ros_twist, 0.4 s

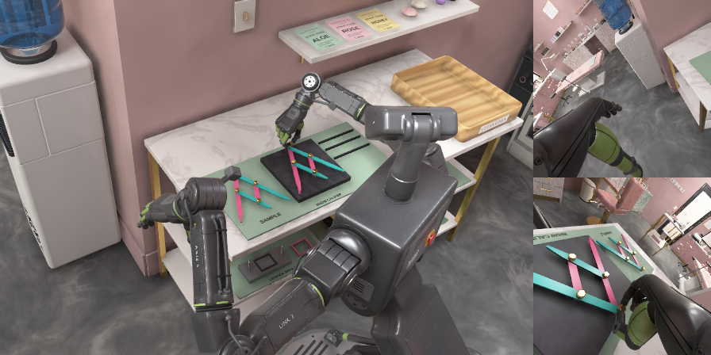R 525 -333 54, 0 0 -100, 6 100 0, 3, tips 18 33 106, 18 58 108, 6 44 68, -10 41 60, -21 40 54. L 345 373 356, 0 0 -100, -100 0 0, 96, tips 15 12 123, 21 -106 124, 4 -106 125, -13 -107 122, -28 -104 102. Base. Camera -252 913 1289, 41 -60 -69, -78 -62 7

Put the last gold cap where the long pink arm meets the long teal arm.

right_twist: {linear: {x: 0.000, y: 0.001, z: -0.004}, angular: {x: 0.00, y: 0.00, z: 0.00}}
right_gripper: {position: 0.000}
right_thumb: {thumb_x: 0.000, thumb_y: 0.000, thumb_z: 0.000}
right_index: {index_x: 0.000, index_y: 0.000, index_z: 0.000}
right_middle: {middle_x: 0.000, middle_y: 0.000, middle_z: 0.000}
right_ring: {ring_x: 0.000, ring_y: 0.000, ring_z: 0.000}
right_little: {little_x: 0.000, little_y: 0.000, little_z: 0.000}
left_twist: {linear: {x: 0.000, y: 0.000, z: 0.000}, angular: {x: 0.00, y: 0.00, z: 0.00}}
left_gripper: {position: 0.096}
left_thumb: {thumb_x: 0.000, thumb_y: 0.000, thumb_z: 0.000}
left_index: {index_x: 0.000, index_y: 0.000, index_z: 0.000}
left_middle: {middle_x: 0.000, middle_y: 0.000, middle_z: 0.000}
left_ring: {ring_x: 0.000, ring_y: 0.000, ring_z: 0.000}
left_little: {little_x: 0.000, little_y: 0.000, little_z: 0.000}
cmd_vel: {linear: {x: 0.000, y: 0.000}, angular: {z: 0.000}}
